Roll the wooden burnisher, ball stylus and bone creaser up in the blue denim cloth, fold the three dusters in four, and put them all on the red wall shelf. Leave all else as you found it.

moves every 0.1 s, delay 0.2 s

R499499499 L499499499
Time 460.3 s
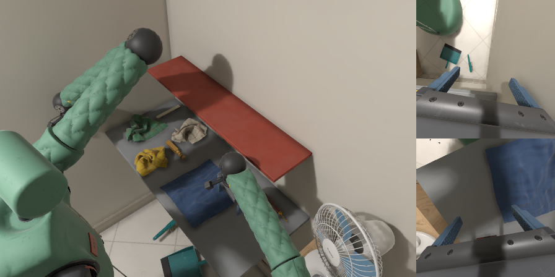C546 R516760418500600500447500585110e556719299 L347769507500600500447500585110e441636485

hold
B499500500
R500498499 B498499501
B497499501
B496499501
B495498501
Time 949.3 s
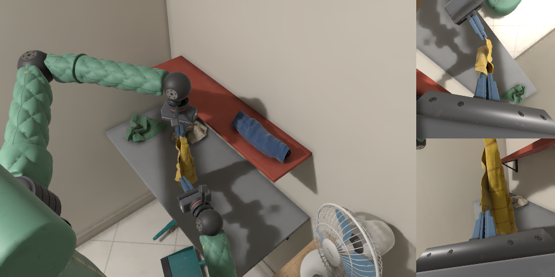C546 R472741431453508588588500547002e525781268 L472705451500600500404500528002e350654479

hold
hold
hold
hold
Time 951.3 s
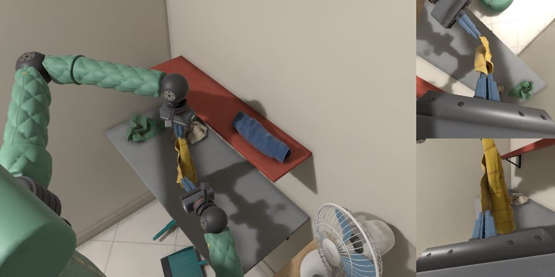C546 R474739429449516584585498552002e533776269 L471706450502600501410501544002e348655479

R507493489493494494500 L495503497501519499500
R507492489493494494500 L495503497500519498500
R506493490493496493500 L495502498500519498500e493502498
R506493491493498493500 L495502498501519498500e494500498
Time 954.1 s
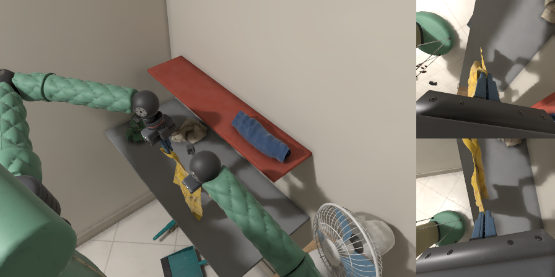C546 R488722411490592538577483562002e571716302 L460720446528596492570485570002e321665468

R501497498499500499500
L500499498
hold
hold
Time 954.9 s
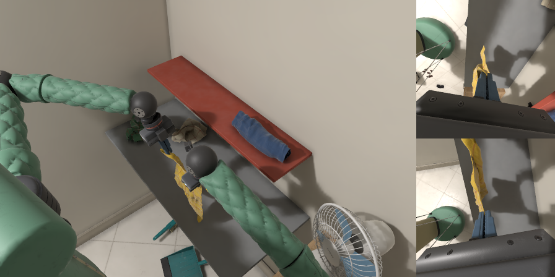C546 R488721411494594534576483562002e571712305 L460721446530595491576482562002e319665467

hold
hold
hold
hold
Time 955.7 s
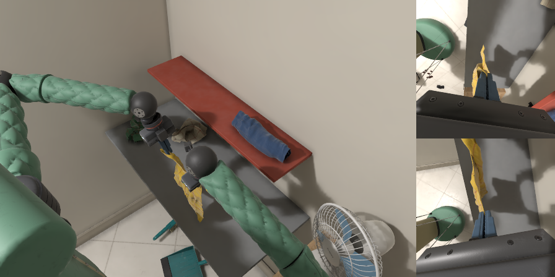C546 R488721411494594534576483562002e571712305 L460721446530595491577482561002e319665467

hold
hold
hold
R498499497499500501500 L497498497499500501500
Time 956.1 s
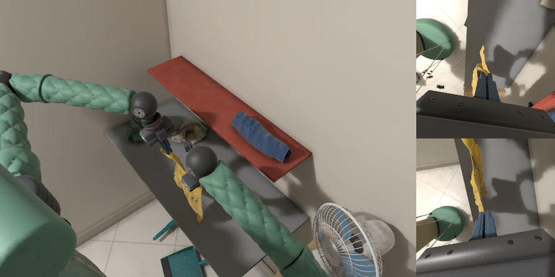C546 R488721411494594534576483562002e571712305 L460721446530595491577482561002e319665467

R495499494498500503500 L494499495498500503500
R490499489496500506500 L489499491496500506500
R485500484494500509500 L484500487493500509500
R481501481491500511500 L479500484491500512500
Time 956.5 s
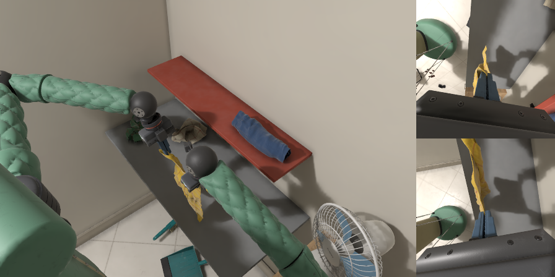C546 R487721410491594532577486562002e571713305 L459721445527596489577485562002e319665467

R478502479490500513500 L477500483490501513500
R477502479490500513500 L476501482490501513500
R477503478491500513500 L475502481490500513500
R476505479491500511500 L475504481492500512500
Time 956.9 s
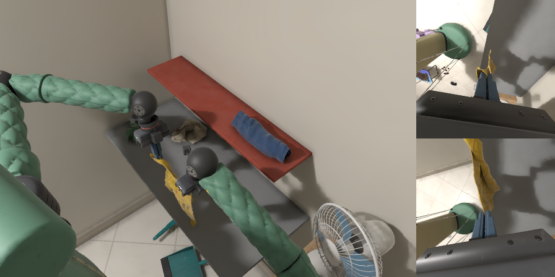C546 R479722402475595520578507563002e569718304 L450722439511596476578506562002e319665467

R476507479492500510500 L475506480492500511500
R475509479492499510500e487525498 L475509480493500510500
R478510481493500509500 L477510482494500509500
R483515485495500506500 L482515485495500507500
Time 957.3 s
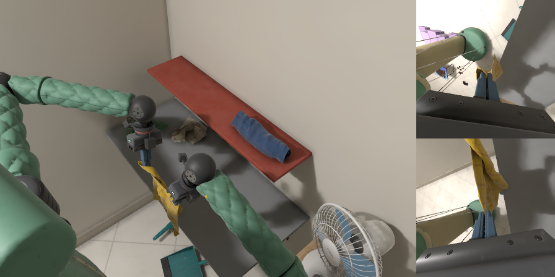C546 R469725394461592509575526560002e565726303 L440725431496593464575526560002e318666466

R489520490497500504500 L488520489497500504500
R495525494 L494524494499501502500
R498528497500500500500 L498527498
R500529498 L500529499
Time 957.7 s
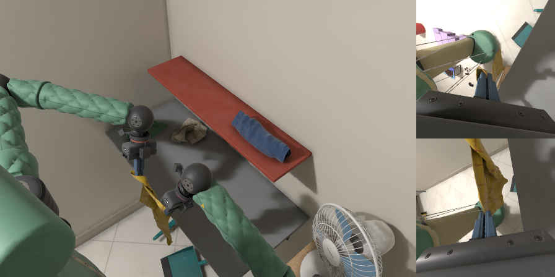C546 R463732389453588502572537558002e562735300 L433732426489590458573536558002e316667465

R500529499501500499500 L499529499501500499500
R500529498 L499529499
R500529498501500499500 L499529499501499499500
R500529499501500499500 L501529499502500498500
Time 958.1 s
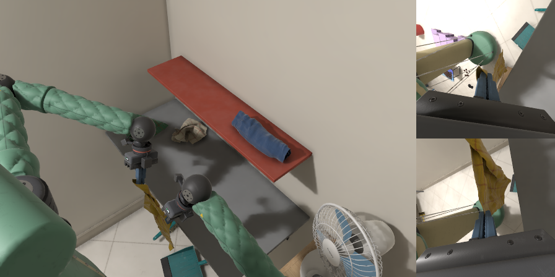C546 R463745389454589503573535559002e560741294 L433745426489590458573536558002e318668466

R502529501502500498500 L502529501502500497500e510502506
R506528503504500495500e495509493 L505527504504500496500e510500506
R509528506505500493500 L508527506505500494500
R511527507506500492500 L512527508507500492500
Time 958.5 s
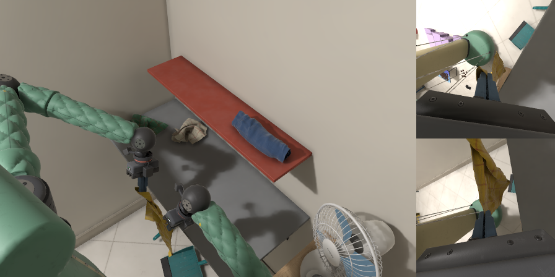C546 R463758389456590505574532560002e558745290 L434758426492591460574533559002e320669467

R513525509507500491500 L513526509507500491500
R514524509508500491500 L514524510508500490500
R515522510508500490500 L514523510508500490500
R516518511508500490500 L515518511508500490500
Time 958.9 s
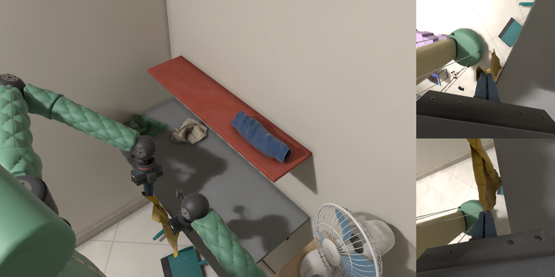C546 R468770393467594513576518562002e558747287 L439769430502595468577519561002e323670469

R517514512508500490500 L516514512508500490500
R517510512508500490500 L517510513509500489500
R517507512509500489500 L517508512509500489500
R518506513509500489500 L518506512508500489500
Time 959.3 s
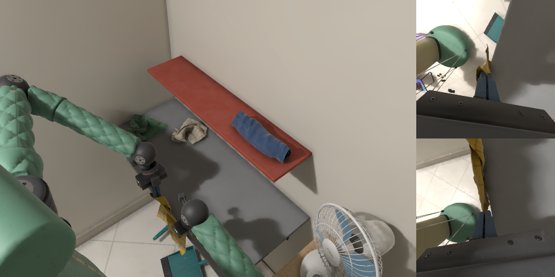C546 R475778398480595524578500563002e559746285 L445777436515597479578501562002e325672470

R518506513508501490500 L518505513508500490500
R518505513508501490500 L518505513508500490500
R518505512507500491500 L518504513508499491500
R518503512506500492500 L518502513507499492500
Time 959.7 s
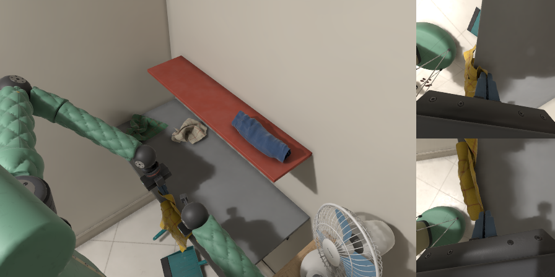C546 R483781405494593535577482562002e560745285 L453781441529595491577482561002e326673471

R518501513505500493500 L517501513506500493500e512500506
R517500513505500494500 L518500513505500493500
R517499513505500494500 L518499513504500494500
R518499512505500494500 L517500512504500495500
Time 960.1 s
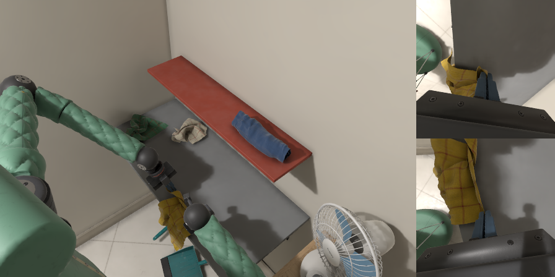C546 R490783411504590543574468560002e562743285 L460782448540592499574468559002e329673472

R518499513505500494500 L517500513505500494500
R517500512505500495500 L517499512505500494500
R517500513505500494500 L518499513505500494500
R517499512504500495500 L518499513504500495500
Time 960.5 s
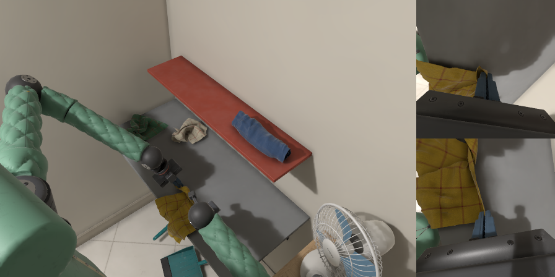C546 R498783417511587549571459557002e563742286 L468783453547588505571459557002e333674474

R518499513504500495500 L517499513504500495500
R517498512503500496500 L516499512504500496500
R516498511503500496500 L516498511503500496500
R516498510503500497500 L515498510502499497500
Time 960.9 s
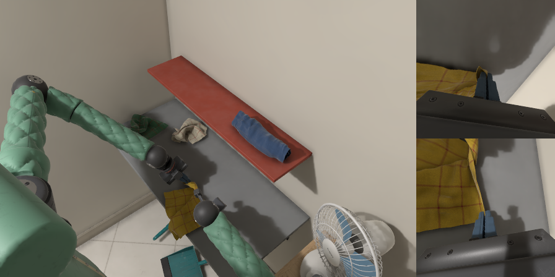C546 R505784422517583554568451555002e563740286 L475783460553584509568451554002e337676475

R515499510502500498500 L514498511502499498500e517500506
R515498511502500498500 L515498510502500498500
R515498511502500497500 L516498511503500497500
R515498511502500497500 L515499511
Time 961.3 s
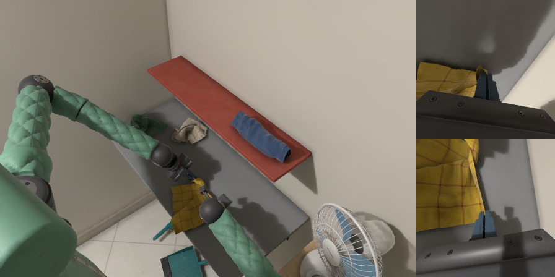C546 R511784428520580556566447553002e564739287 L482783464556582512566447553002e342676477

R515498511502500498500 L515498511502500498500
R515498510502500498500 L515497511502500497500
R515498510502500498500 L515498510502500497500
R515498510502500497500 L515498510502500498500
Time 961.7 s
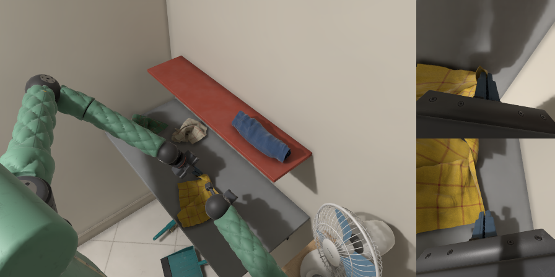C546 R518783433522578558564443552002e564738289 L488783470559580514565444551002e347677479

R515498510502500497500 L515498511502500498500
R513499510502501498500 L513498510502500498500
R511498509502500498500e499495508 L511498508502500498500
R508498505 L508498505
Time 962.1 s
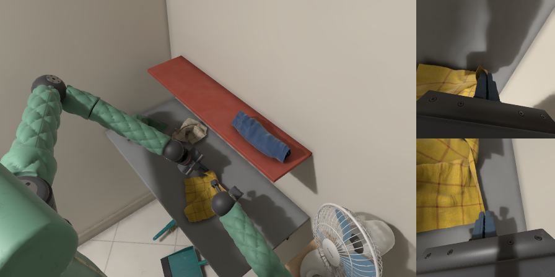C546 R524783438525576560562440550002e565736290 L495783475561578516563440550002e351678480

R505498502501500499500 L505498502501499499500
L502498500
L500498499
hold
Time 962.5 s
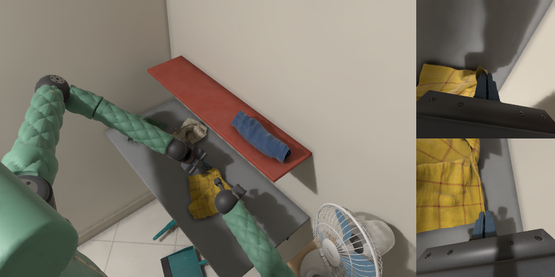C546 R527784440526575561561438549002e565735292 L498783477562576517562439549002e354679480

hold
R499496498500500501500 L498496498
R498492496499500502500 L497492497499500501500
R495485494497500503500 L494485495497500503500
R492478491496500504500 L491478493496501505500
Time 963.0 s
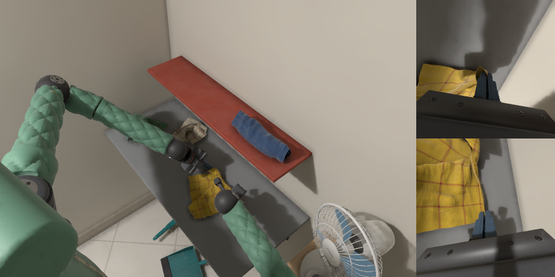C546 R527783440526575561562439549002e565735292 L497783477562576517562439549002e354679480

R491473489495500506500 L488473491496501506500
R490470488495500506500 L487470489495500507500
R488470488495500506500 L486471489495500506500
R487471487496500505500 L486471488496500505500
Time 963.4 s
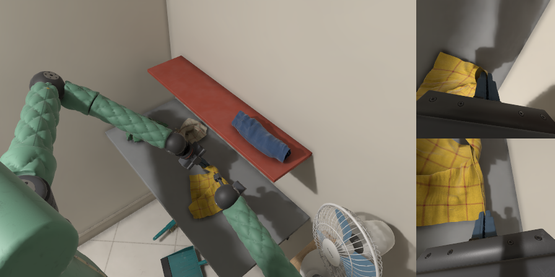C546 R524776437521580557565445553002e567731292 L494775475558581513565445552002e350674480

R487470486496500505500 L484471488496500505500e490488498
R486471486496500505500 L484470487496500505500
R486471486496500505500 L484470488497500505500
R485471486497500504500 L484471488497500505500
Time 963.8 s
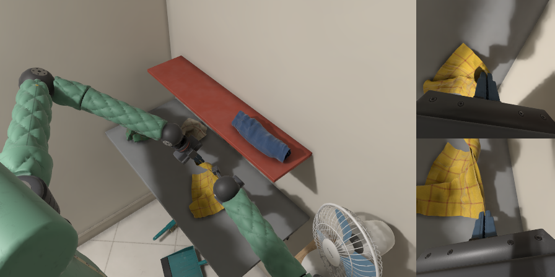C546 R519764432515584552569454556002e570726292 L488764470551586507569454555002e344669478

R485471485496500504500 L484472488497500505500
R486472485496501504500 L484472487497500505500
R485472486496500505500 L483473487497500506500
R484473485496500505500 L482473487498499507500
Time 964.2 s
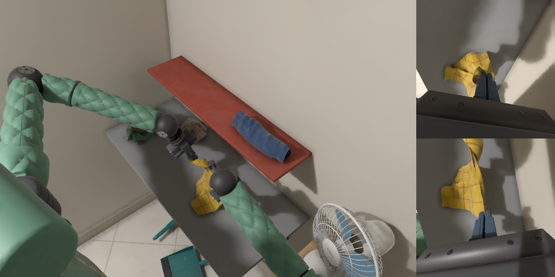C546 R513752427509588547572461558002e572722293 L482752465546589503572461558002e336666475

R482473483495500506500 L481474486499499508500
R482474483495500506500 L480474485499499508500
R481474483495500506500 L479474485499499509500
R482475483495500505500 L480474486499499509500
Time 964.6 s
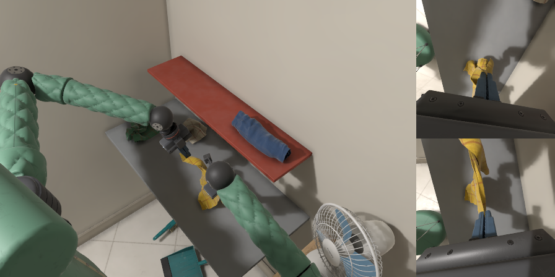C546 R506741421503591542574470560002e573718295 L475741460538593500575470559002e331665473

R481475482495500506500 L480474486499498509500
R481475483495500506500 L480476485499498510500
R480475482495500507500 L479475485499499510500
R480476482495500508500 L478476485498499511500
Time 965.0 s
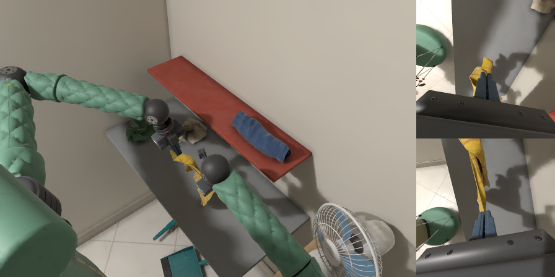C546 R499731415495593536576480562002e573715297 L467731454527596498577480561002e328664472

R481479482495500509500 L479479485498499511500e505493502
R483481484496500508500 L482482486498500510500e506493503
R488486487497500506500 L487486490498500507500e506495502
R493492492498500504500 L492492494499500505500
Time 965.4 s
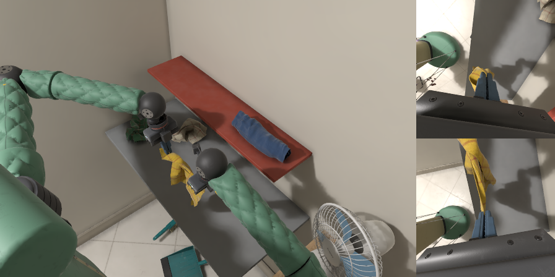C546 R490722408485594530578493563002e573714300 L458722447513599495578493562002e327663471

R497497496 L496496498
hold
R500499498499500500500
hold
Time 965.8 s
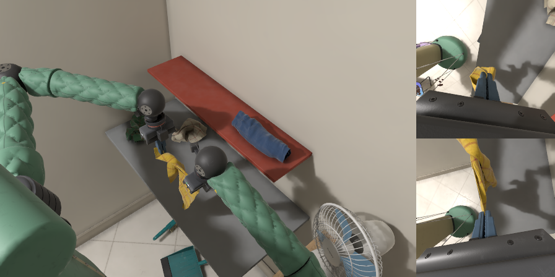C546 R487718405479594528578499563002e572715300 L454718444506600493579500562002e328661471

hold
R501499498
hold
hold
